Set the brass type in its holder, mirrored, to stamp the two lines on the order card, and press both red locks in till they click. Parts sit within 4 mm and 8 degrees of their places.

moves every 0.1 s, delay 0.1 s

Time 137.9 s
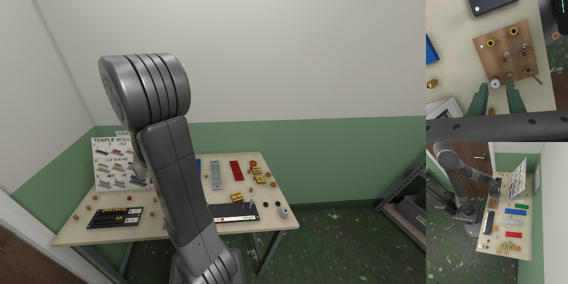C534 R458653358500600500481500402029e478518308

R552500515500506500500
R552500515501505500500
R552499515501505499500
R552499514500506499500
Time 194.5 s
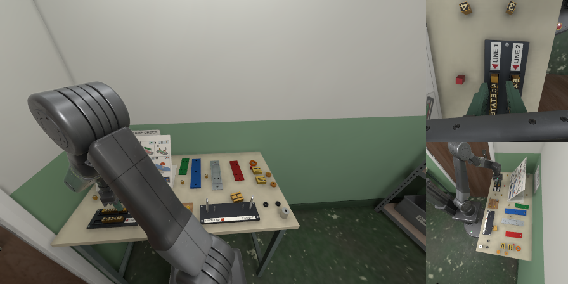C534 R402656353500600500524500403029e448528310

R546501525500491500500
R544502524500492500500
R540503522500493500500
R532505518501495499500
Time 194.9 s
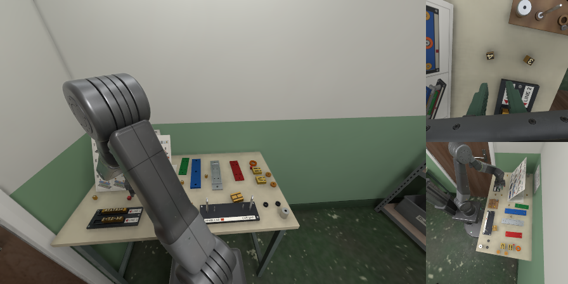C534 R421657363499600500536500407029e456527316

R522506512501496499500
R512505506
R506502502500499500500
hold
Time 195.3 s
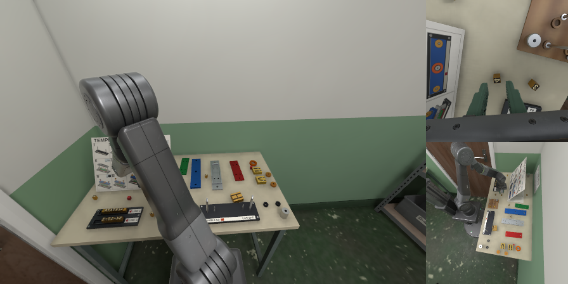C534 R427659367500600500539500408029e457527319

hold
hold
hold
R501506500
R502513500
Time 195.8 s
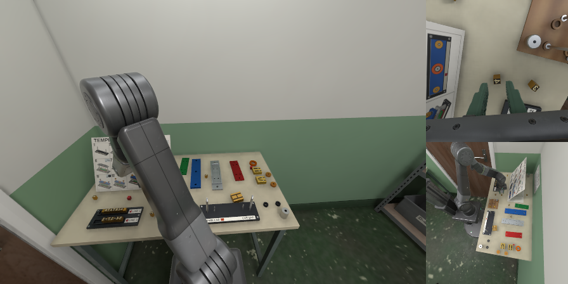C534 R427660367500600500539500408029e456527319

R502517500
R502517500
R502514500
R501509500
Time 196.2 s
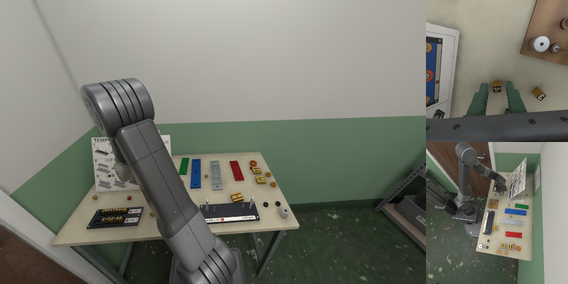C534 R428667367500600500539500408029e452531323

R501505500
R501501500
hold
hold
R501499499500500500471
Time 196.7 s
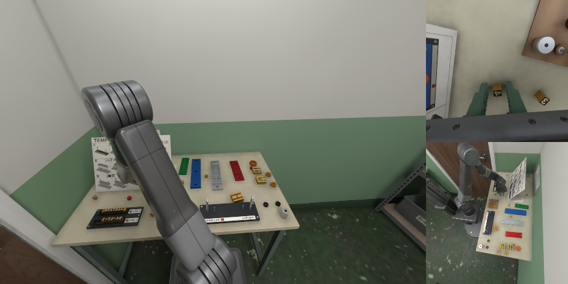C534 R428669367500600500539500408029e451532324

hold
hold
hold
hold
hold
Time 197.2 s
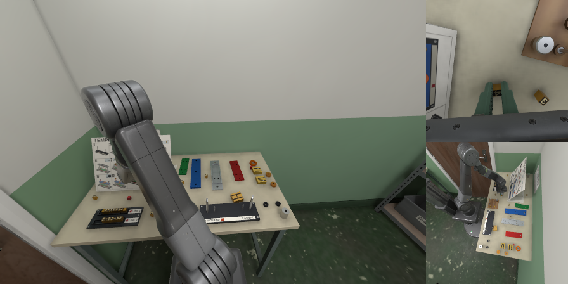C534 R428669367500600500539500408013e451531324

R501498500
R500492500500501500500
R500485499500503500500
R500482498500512500500
R498482498500523500500
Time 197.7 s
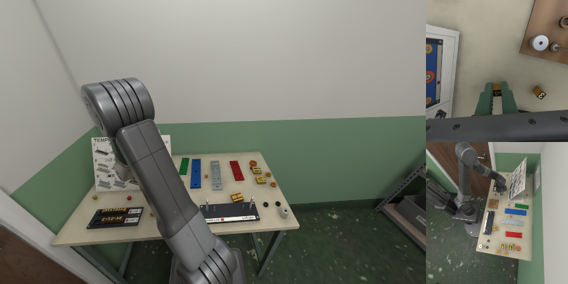C534 R428664367500600500532500405013e454529321

R493480496500532500500
R488478493500538500500
R483481489500542500500
R480486488500544500500
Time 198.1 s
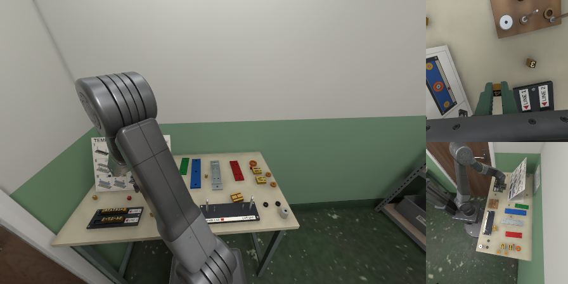C534 R422655364501600500478500403013e457526315

R477492487500544500500
R475496486500544501500
R475498485500544501500
R476499485500544500500
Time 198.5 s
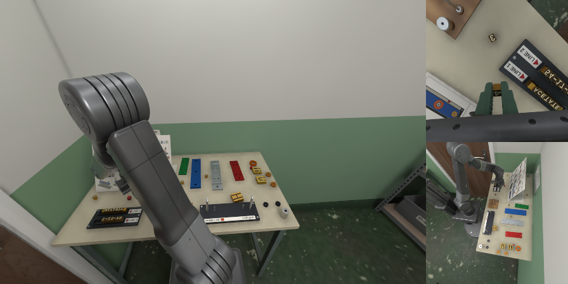C534 R412653358501600500422501437013e454526312

R475499486500544500500
R475499486500544501500
R475499486500544501500
R476500486500544500500
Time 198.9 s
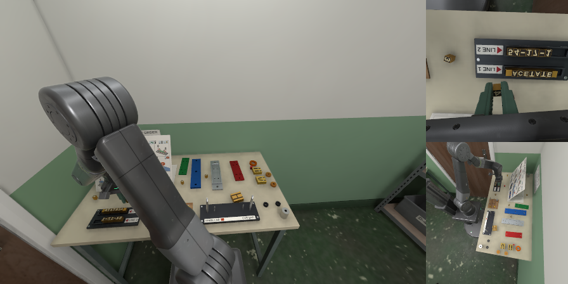C534 R400653352501600500400501498013e448528309

R475500486500544500500
R475499485500544501500
R475499485500544501500
R475500486500544500500
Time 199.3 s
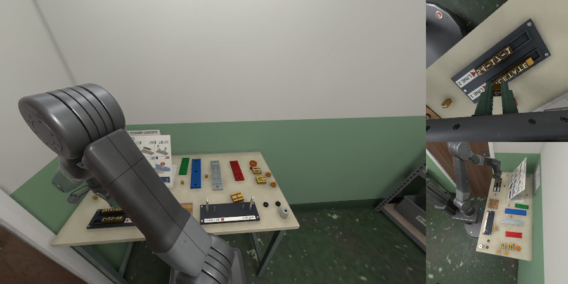C534 R389653346500600500420500559013e443530306

R475501486500544500500
R476503486500543501500
R480505488500539501500
R484508491500533500500
